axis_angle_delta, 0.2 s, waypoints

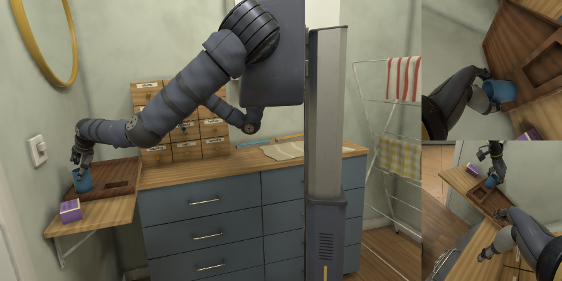R 473 -170 174, 0 0 -100, 82 58 0, 96, tips 15 -12 123, 21 106 124, 4 106 125, -13 107 122, -28 104 102. L 734 93 91, 36 24 -90, -55 84 0, 54, tips 15 -13 124, 24 -82 125, 7 -81 125, -10 -42 56, -22 -42 51. Base. Camera -14 828 419, 29 -92 -25, -96 -28 -9

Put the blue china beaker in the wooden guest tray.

right position: 0.0 0.0 0.0; thumb: 0.0 0.0 0.0; middle: 0.0 0.0 0.0; ring: 0.0 0.0 0.0; little: 0.0 0.0 0.0
left position: 0.0 0.0 -0.5; rotation: -0.63 -0.77 0.11 0.1; gripper: 3.9; thumb: 0.1 -1.8 -0.3; index: -0.1 0.9 -0.1; middle: 0.0 0.9 -0.2; ring: 0.0 0.1 0.1; little: 0.1 0.1 0.0
base: 0.0 0.0 0.0
